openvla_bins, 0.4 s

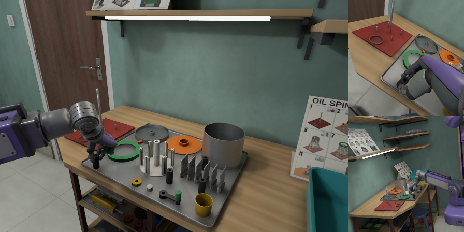R -276 147 747, -32 87 36, 41 -22 89, 15, tips 16 31 122, 23 62 123, 7 60 123, -8 30 73, -17 31 65. Base. Camera 484, 3 -92 -39

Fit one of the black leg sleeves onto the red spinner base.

128 111 120 128 128 128 1 128 130 127 128 128 128 128 128 128 128 127 124 128 128 125 128 128 128
